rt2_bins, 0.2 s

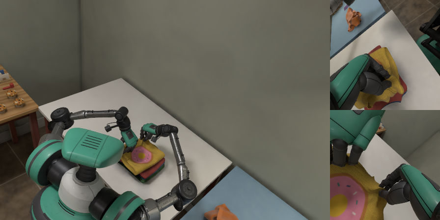R 581 52 126, 2 23 -97, 9 97 23, 2, tips 16 37 125, 22 54 127, 4 53 128, -12 47 122, -28 49 109. L 434 72 131, 2 23 -97, 7 97 23, 1, tips 16 -35 125, 21 -52 126, 3 -51 127, -13 -48 122, -27 -49 109. Base. Camera -355 -477 1197, 71 33 -61, 54 -82 18

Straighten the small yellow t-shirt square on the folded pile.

0 128 128 128 128 128 128 255 128 128 128 128 128 128 128 128 128 128 128 128 128 128 128 128 129 128 128 128 128 255 128 128 129 128 128 128 128 128 128 128 128 128 128 128 128 128 128 128
